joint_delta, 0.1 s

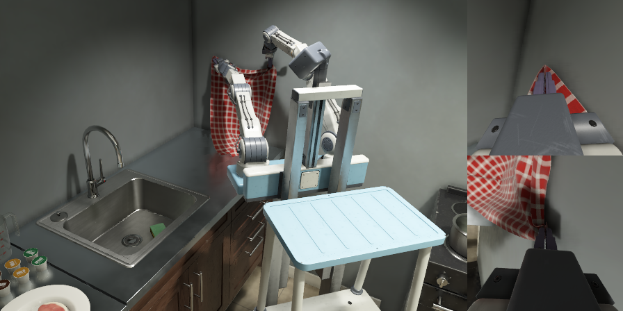R joints -18 30 47 -29 71 -39, 880 -102 1388, 62 -27 -74, 62 -41 67, 3. L joints -6 60 33 -116 12 140, 1114 137 1363, 100 8 3, 6 -91 40, 2. Torso joints 804. Camera -1027 664 1886, 85 -26 -45, -28 -96 3

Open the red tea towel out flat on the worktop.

R500509477502517491497 L500500496515498484499 T509
